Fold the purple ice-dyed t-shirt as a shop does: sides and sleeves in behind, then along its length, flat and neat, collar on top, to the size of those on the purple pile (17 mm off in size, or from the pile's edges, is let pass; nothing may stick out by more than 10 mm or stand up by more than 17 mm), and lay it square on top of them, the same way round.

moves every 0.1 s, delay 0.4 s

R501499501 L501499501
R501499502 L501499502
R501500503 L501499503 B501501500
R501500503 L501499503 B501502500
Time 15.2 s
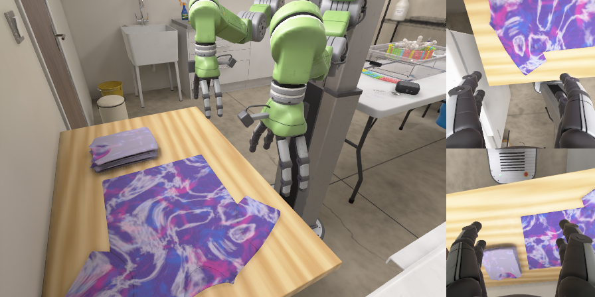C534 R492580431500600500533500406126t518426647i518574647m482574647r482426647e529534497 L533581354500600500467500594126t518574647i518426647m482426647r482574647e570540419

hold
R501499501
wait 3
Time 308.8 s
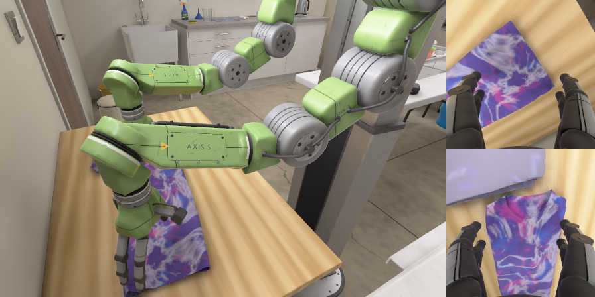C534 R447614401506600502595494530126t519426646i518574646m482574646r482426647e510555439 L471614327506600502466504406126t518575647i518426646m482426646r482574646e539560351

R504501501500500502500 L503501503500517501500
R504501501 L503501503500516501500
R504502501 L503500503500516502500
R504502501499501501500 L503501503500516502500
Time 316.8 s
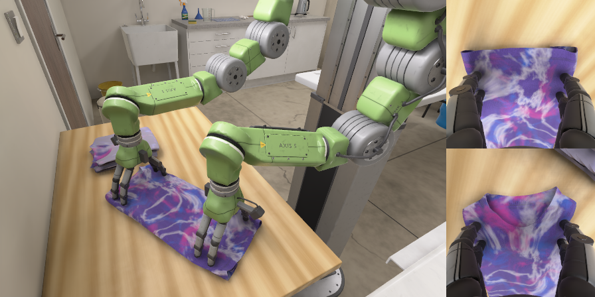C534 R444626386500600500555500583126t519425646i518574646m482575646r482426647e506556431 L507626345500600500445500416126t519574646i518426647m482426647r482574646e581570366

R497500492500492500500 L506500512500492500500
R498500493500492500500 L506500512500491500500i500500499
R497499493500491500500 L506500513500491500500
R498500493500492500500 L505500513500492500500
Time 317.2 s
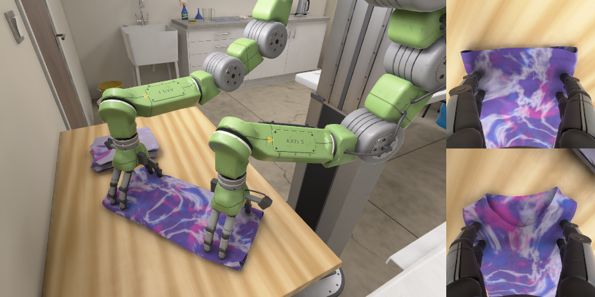C534 R443626383500600500545500590126t519425646i518574647m482574646r482426647e505554429 L511626349500600500456500410126t519574646i518426647m482427647r482574646e586569367

R497499492499492501500 L504500513501492500500i500499500
R498500493499492501500 L503500513501492500500m500499500
R498500493500492500500 L503501513500492500500
R498499493500492500500 L503501512500493500500
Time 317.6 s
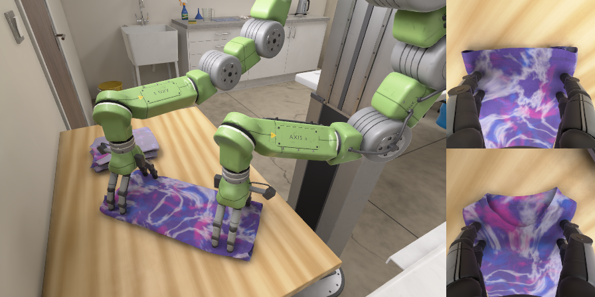C534 R442626379500600501533499594126t519425646i518574647m482574646r482426647e502552426 L513626354500600499467499406126t519574646i518427646m482426646r482574646e589568366

R497499492500492500500 L502500512500493500500
R498500493500493500500 L501500512500493500500t499500500m500501500
R498499493500493500500 L501500512500493500500m500501500
R498500494499493500500 L500500511500493500500m500501501
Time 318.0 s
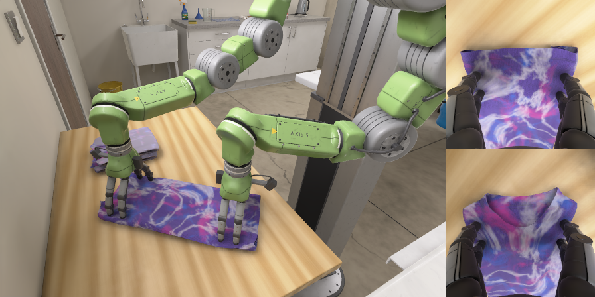C534 R441626376500600500522500598126t519425646i518574646m482574646r482426647e500551424 L514626359500600500478500402126t519574646i518426646m482425646r482574646e591567365

R497499494499493501500 L500500511500493500500
R498500494500494500500 L499500511500493500500r500499501
R498499494500494500500 L499500511500494500500i500500501
R498499494500494500500 L498500510500494501500
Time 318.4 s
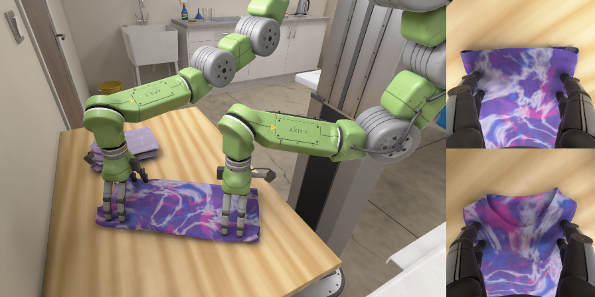C534 R440626373500600501511499599126t519425646i518574647m482574646r482426647e498548421 L514626364500600500488500401126t518574646i518426646m482426646r482574646e591567364

R498500495500494501500 L498500509500494501500
R498499495499495501500 L499500509500495500500i500501500
R500500495500495500500 L498500509500495500500r500499500
R499499495500495500500 L498500508500495500500
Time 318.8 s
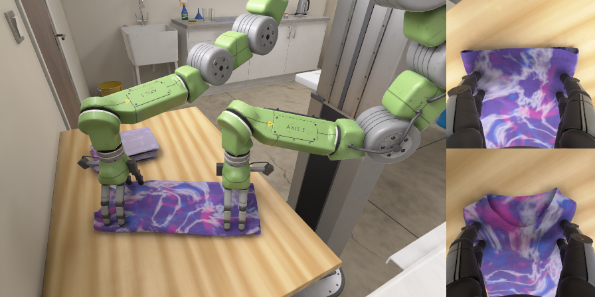C534 R438626370500600500502500600126t519426646i518574647m482574646r482426647e496546418 L514626368500600500498500400126t518574646i518426646m482426647r482575647e590566363

R499499495500495500500 L498501508500495500500
R499500496499496500500 L498500507500496500500
R499500497500496500500 L498500506500496500500r500499500
L499500504
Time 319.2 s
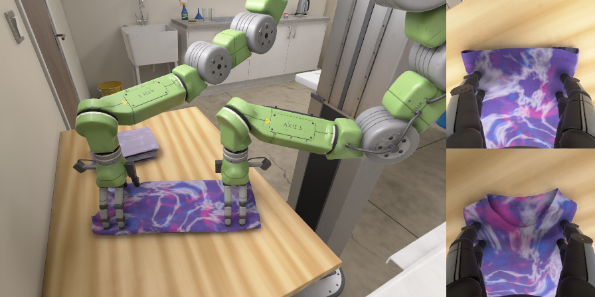C534 R438626367500600500494500600126t519426646i518574647m482574646r482426647e495544416 L513626372500600500506500400126t518574646i518426647m482426647r482574647e589566362

R500499500 Lt501500500m500500499
R501498501 L500498501
R501495501 L500496501
R501493501 L501493501
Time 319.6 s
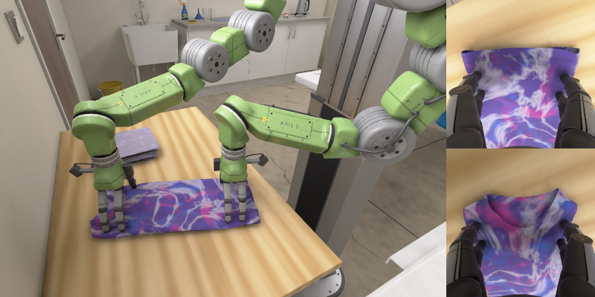C534 R437626365500600500488500599126t519426646i518574647m482574646r482426647e493542414 L512626374500600500512500401126t518574646i518426647m482426647r482574647e588566362

R501490501 L501491501r500501500
R501488501 L501489501
R500487501 L501488501
R501488501 L501488500
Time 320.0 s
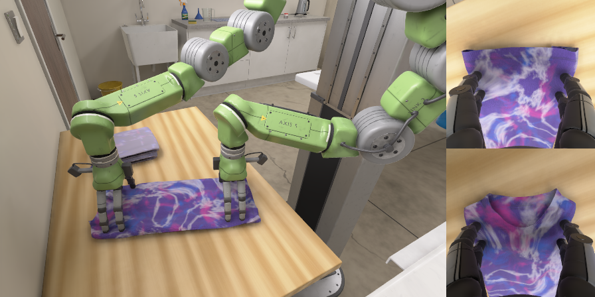C534 R437625365500600500487500599126t519426646i518574647m482574646r482426647e493542414 L511625375500600500513500401126t519574646i518426647m482426646r482573647e587566362

R501488501 L500488500
R501488500 L500489501
R501490501 L500490501
R501493501 L501494501
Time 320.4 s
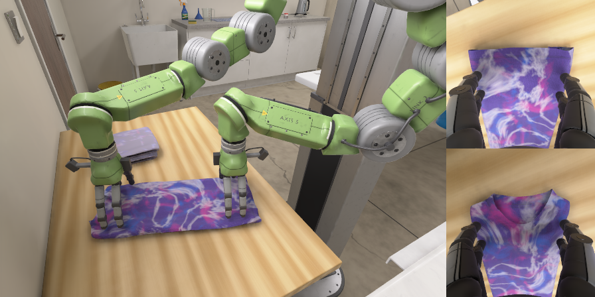C534 R437621365500600500487500599126t519425646i518574647m482574646r482426647e494542415 L512621375500600500513500401126t519574646i518426647m482426646r482574647e587564362

hold
hold
hold
hold
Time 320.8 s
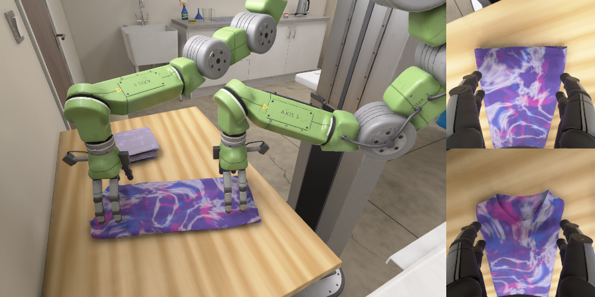C534 R437616365500600500487500599126t519425646i518574647m482574646r482426647e494541415 L511617375500600500513500401126t519574646i518426647m482426646r482574647e587563362

R502499503499502500500t500504500i500497500m500496500r500503500 L499499498500502500500t500497500i500503500m500504500r500497500
R504498506499504500500t500509500i500492500m500491500r500509500 L498498495500504500500t500491500i500508500m500510500r500491500
R505498508500506500500t500513500i500488500m500487500r500512500 L497498493500506500500t500488500i500511500m500513500r500488500
R506498509500507500500t500511500i500489500m500488500r500511500 L496498493500507500500t500489500i500511499m500512500r500489499
R507498509500508500500t500508500i500489500m500488500r500511500 L495498493500508500500t500492500i500510499m500512500r500489499
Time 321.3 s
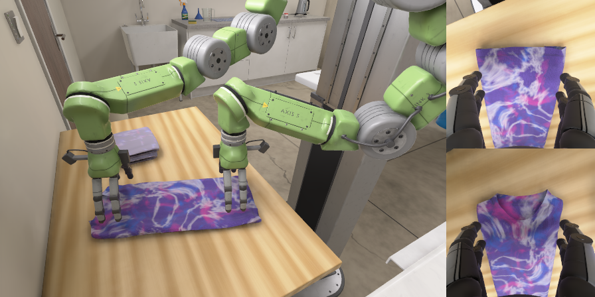C534 R437616365500600500488500599126t519426646i518574647m482574646r482426647e495541415 L511616375500600500513500401126t519574646i518426647m482426646r482574647e587563362

R507499509500508500500t500506500i500489500m500488500r500511500 L495499493500508500500t500494500i500511500m500513500r500489500
R508499509500509500500t500505500i500489500m500488500r500511500 L494499493500509501500t500495500i500512500m500513500r500487500
R509499509500510500500t500505500i500489500m500488500r500511500 L494498493499510501500t500494500i500513500m500513500r500487500
R509498509500511500500t500506500i500489500m500488500r500511500 L494498492499510500500t500493500i500512500m500513500r500488500
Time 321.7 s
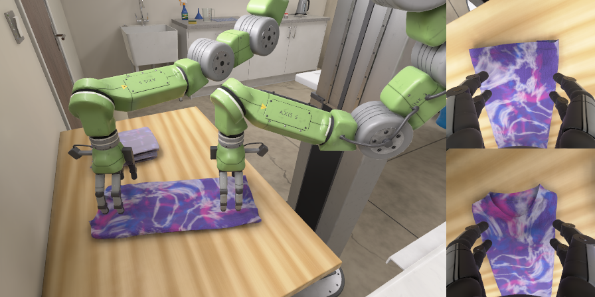C534 R439615368500600499496501600106t519439646i518561647m482560647r482439647e497543418 L510616372500600500504500400106t519561647i518439647m482440646r482561647e586563363

R509499509500511500500t500508500i500489500m500488500r500511500 L493499492500511500500t500492500i500512500m500512500r500488500
R510499509501511499500t500509500i500489500m500488500r500512500 L492499492500512500500t500491500i500512500m500512500r500488500
R510499508500512499500t500509500i500488500m500494500r500512500 L492499492499512500500t500491500i500511500m500505500r500489500
R511499508500512500500t500509500i500495500m500495500r500505500 L492499493499512500500t500490500i500505500m500505500r500495500
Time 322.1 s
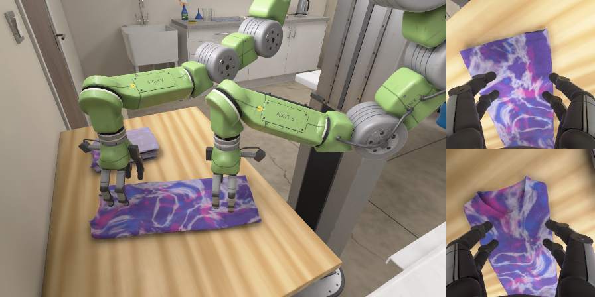C534 R442615371499600499510501599086t519446647i518548647m482546646r482452647e500546422 L507615368500600500490500400085t519554647i518453647m482456646r482546646e584564364

R511500509500512500500t500509500i500495500m500496500r500505500 L492499493500512500500t500490500i500504500r500496500
R512499508500513500500t500511500i500496500 L492499493500513500500i500501500m500501500r500499500
R512500508500514500500t500506499i500487497m500489498r500513497 L491499493500514501500t500494499i500513498m500512498r500487498
R512500508500514500500t500501500i500498500m500499500r500502500 L491499493500514501500t500498500i500502500m500501500r500499500
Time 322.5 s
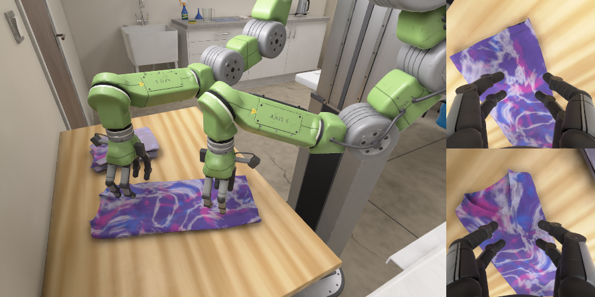C534 R445614375500600499527501596063t519456647i518535647m482535647r482465647e504549425 L504615365500600500474500404062t519543647i518466647m482467646r482533646e580565364

R512500508500513500500t500501500i500499500m500499500r500501500 L490499493500513500500t500496500i500504500m500504500r500496500
R512500507500513499500t500502501i500505501m500504501r500495501 L490500494499513500500i500495501m500495501r500505501
R513500506501514499500t500503500 L490500494499514500500
R512500506501514500500i500502500 L491500495500514501500i500497500
